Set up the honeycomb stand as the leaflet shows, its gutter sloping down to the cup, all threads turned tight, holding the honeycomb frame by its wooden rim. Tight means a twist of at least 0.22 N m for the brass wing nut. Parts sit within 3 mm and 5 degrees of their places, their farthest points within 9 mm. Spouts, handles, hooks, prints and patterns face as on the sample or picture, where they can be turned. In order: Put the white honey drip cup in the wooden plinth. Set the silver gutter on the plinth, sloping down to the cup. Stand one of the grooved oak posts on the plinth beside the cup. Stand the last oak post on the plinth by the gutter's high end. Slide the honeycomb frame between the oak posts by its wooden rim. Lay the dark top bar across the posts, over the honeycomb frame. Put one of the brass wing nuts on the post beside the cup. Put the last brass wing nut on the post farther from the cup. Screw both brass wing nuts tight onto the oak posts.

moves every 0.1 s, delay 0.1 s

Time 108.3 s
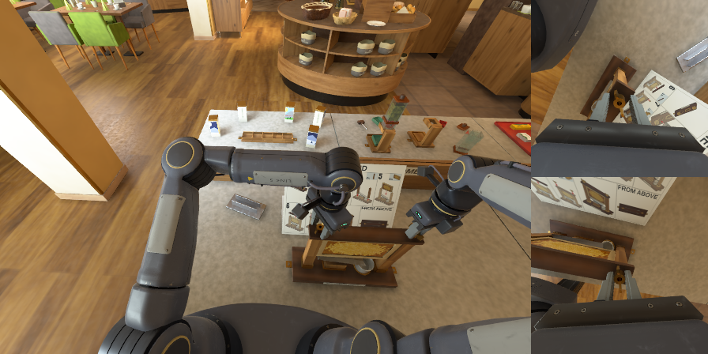C548 R597634319500600501597500525019e580537252 L535634323500600500458500591043e458583334

R499500499500494500500 L498499499501477500500
R499499499500486500500 L499499499501463500500
R499499499500477500500 L499499499500453500500
R499499499500464500500 L499499499500448499500
R499499499501452499500 L499499499500447499500e498488494
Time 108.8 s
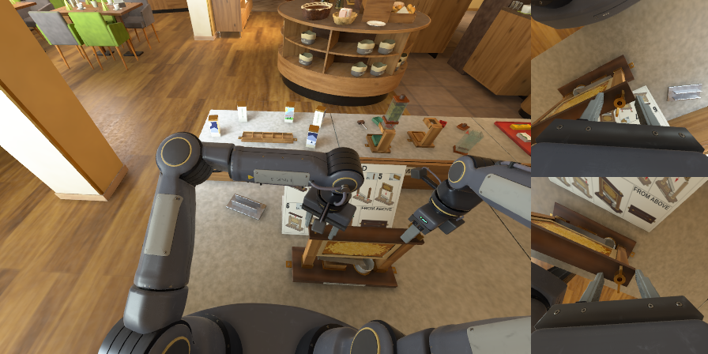C548 R597634319499600500586501551057e581537253 L535634323500600500413499549057e458578332

R499499499501448499500 L499499499500447500500
R499499499501448500500 L499499499500448500500
R499499499500448500500 L498499499500448500500
R499499499500449500500 L499500499500449499500
R499499499501447500500 L499499499500448499500
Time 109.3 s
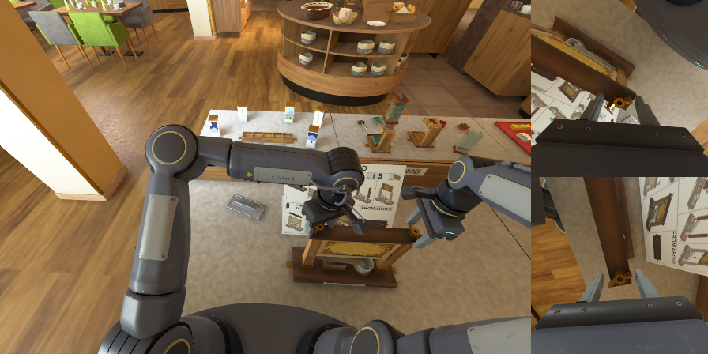C548 R597634319499600500506500600057e581537252 L535634323500600500412500453057e457570328

R499499499501447500500 L499499499500447500500
R499499499501448499500 L499499499500447500500
R499499499500448499500 L499499500500448500500e501489491
R499499499500447499500 L498499499500448500500
R499500499500447500500 L499500499501448500500
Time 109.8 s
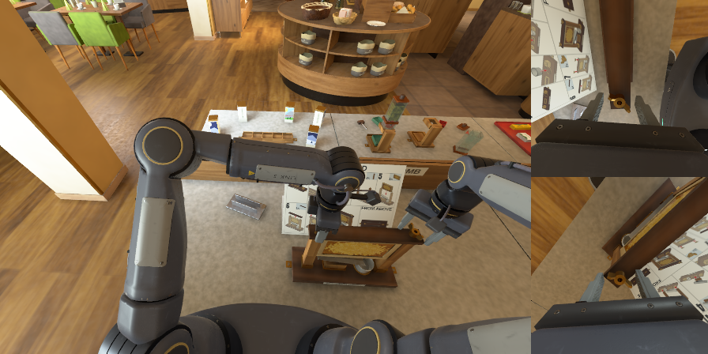C548 R597634319499600500419499559057e581537252 L535634323500600500491500400057e458563322

R499499499501448500500 L499499499501448500500
R499499499501449500500 L499499499500448500500
R498499499500448500500 L499499499500448499500
R499499499500448499500 L499500499500449499500
R499499499501447499500 L499500499500448500500
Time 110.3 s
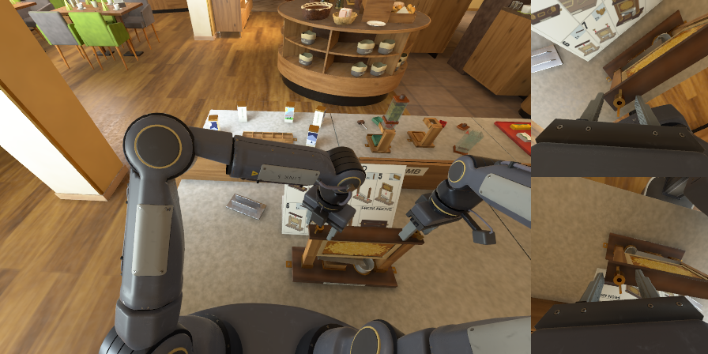C548 R597634319499600500406499466057e581537253 L535634323500600500578500438057e460555316

R499499499501447500500 L499499499500447500500
R499499499501449500500 L499499499500448500500
R499499499501447500500 L498499499500447500500
R499499499500447499500 L499499499501448500500
R499499499500449499460 L499499499500449500460
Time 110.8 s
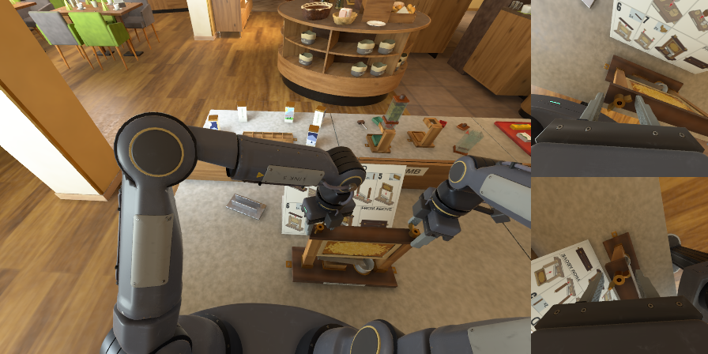C548 R597634319499600501477500403057e581537252 L535634323500600500595500531057e462550308

R499500499501458500460 L499499499500458500460
R499500499501471500460 L499499499500471500460
R498499499500486500460
R498499499500501500490 L498500499500501500460
R499499499500514500490 L498500499500513500490
